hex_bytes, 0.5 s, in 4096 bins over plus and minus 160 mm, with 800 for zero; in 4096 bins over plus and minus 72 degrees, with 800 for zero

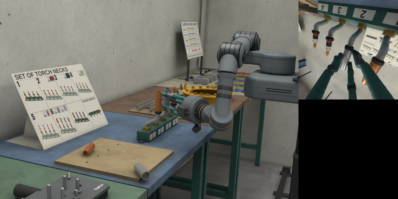R 79 331 1572, -62 -3 78, -41 86 -29, 39. Base. Camera 475, 1 21 98, 100 -3 0

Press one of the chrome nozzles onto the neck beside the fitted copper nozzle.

7E17C07FA7FB7FF800911800800800
